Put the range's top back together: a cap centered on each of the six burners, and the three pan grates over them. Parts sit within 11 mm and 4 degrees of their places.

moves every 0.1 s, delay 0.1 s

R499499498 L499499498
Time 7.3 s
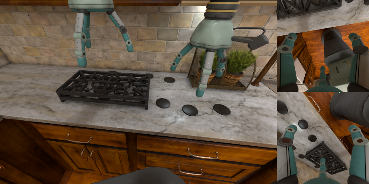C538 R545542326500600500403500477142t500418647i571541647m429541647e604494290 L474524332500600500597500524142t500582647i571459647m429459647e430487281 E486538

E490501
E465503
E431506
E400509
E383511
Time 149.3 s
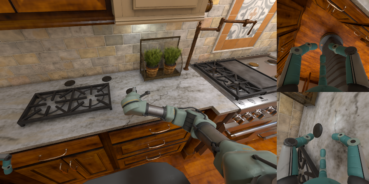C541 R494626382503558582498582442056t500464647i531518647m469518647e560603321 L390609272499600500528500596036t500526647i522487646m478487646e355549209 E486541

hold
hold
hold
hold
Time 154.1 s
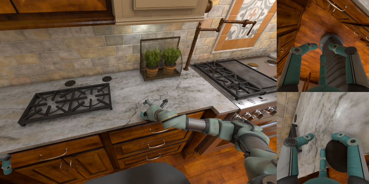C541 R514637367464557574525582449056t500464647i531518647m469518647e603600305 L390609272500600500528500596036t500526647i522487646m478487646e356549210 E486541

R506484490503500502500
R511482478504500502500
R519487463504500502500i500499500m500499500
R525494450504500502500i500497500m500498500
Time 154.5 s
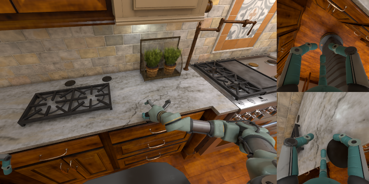C541 R517633361463554576524584452058t500464647i532522647m469520647e607600301 L390609272500600500528500596036t500526647i522487646m478487646e356549210 E486541

R527499447504500502500i500496500
R522509456
R515521470502500501500m500499500
R508529485
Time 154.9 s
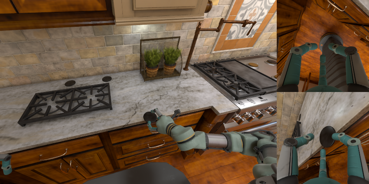C541 R524635347462550577522586455057t500464647i532518647m469518647e615600291 L390609272500600501528500596036t500526647i522487646m478487646e355549211 E486541

R503529495i499500500
R500520499
hold
hold
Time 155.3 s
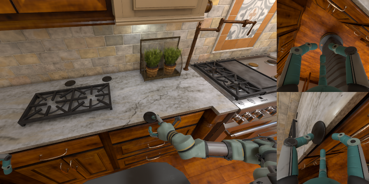C541 R524643345461550578522587455056t500464647i531518647m469518647e615603287 L390609272500600500528500596036t500526647i522487646m478487646e355549211 E486541

hold
R501499499
hold
R500499503t500506500i495497500m505497500
R497499507
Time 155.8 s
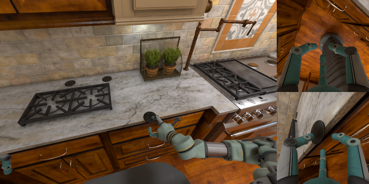C541 R524643346462550578522587455054t500465647i530518647m469518647e615603288 L390609272500600500528500596036t500526647i522487646m478487646e355549211 E486541

R495499512t500506500i495497500
R493499513t500506500i495497500m505497500
R495499511t500506500i495497500m505497500
R497499507t500506500i495497500m505497500
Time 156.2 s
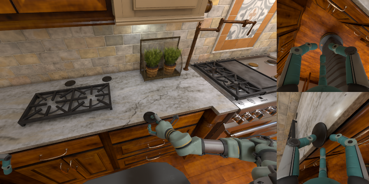C541 R522643350462550578522587455039t500473647i524514647m475514647e613603290 L390609272500600500528500596036t500526647i522487646m478487646e355549211 E486541

Rt500506500i495497500m505497500
Rt500506500i495497500m505497500
Rt500506500i495497500m505497500
Rt500506500i495497500m505497500
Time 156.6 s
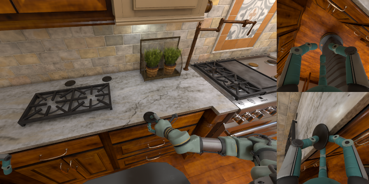C541 R522643351462550578522587455026t500481647i518511647m481511647e613603290 L390609272500600500528500596036t500526647i522487646m478487646e355549211 E486541

Rt500506500i495497500m505497500
R501499499t500506500i495497500m505497500
Rt500500499i495497499m505497499
Ri495497500m505497500
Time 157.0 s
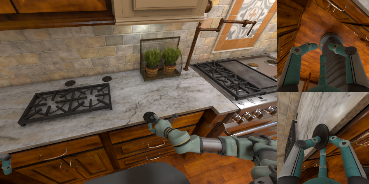C541 R522643351462550578522587455016t500484648i513508647m486508647e613603291 L390609272500600500528500596036t500526647i522487646m478487646e355549211 E486541

Ri494496499m505497499
Rm505497499
Ri494496499m506497499
Rm505497500
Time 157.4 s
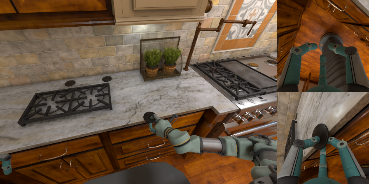C541 R522643350462550578522587455010t500482647i509506647m491506647e613603290 L390609272500600500528500596036t500526647i522487646m478487646e355549211 E486541

Ri495496500m505496500
Ri497498498m502498498
Rt500507497i492494494m507495494
Ri492495494
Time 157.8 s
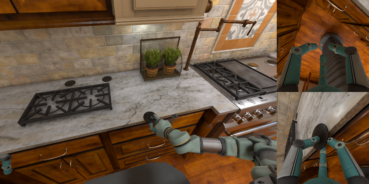C541 R522643350461550578522587455007t500482647i506504647m493505647e613604290 L390609272500600500528500596036t500526647i522487646m478487646e355549211 E486541

Rt500508497i492495495m508495496
hold
R501497498
R501489498m507495496
R502479498
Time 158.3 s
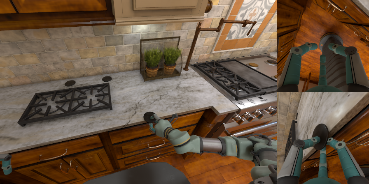C541 R522643350462550578522587455005t500483646i506504647m494505647e613603290 L390609272500600500528500596036t500526647i522487646m478487646e355549211 E486541

R502470498
R502466498
R501463498i491494495m508495495
R500461501t500507497i490494494m509494494
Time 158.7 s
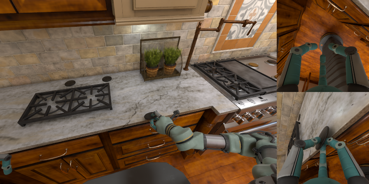C541 R522633350462550578522587455004t500485646i506504647m494504646e614600293 L390609272500600500528500596036t500526647i522487646m478487646e355549210 E486541

R498455510499500500500i489493493m510494493
R496451519498500499500t500509496i488493493m511493493
R495454521498500499500i487492492m512493493
R496462517498500499500t500510495i486492491m513492492
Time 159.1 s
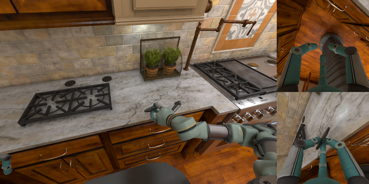C541 R521618355462552577523586453003t500485646i505503647m494504646e613593300 L390609272500600500528500596036t500526647i522487646m478487646e355549211 E486541

R498476510t500511495i485491490m514492491
Rt500512494i484491489m515491489
Rt500513494i483490488m516490489
R501497499t500513493i482489487m517490488
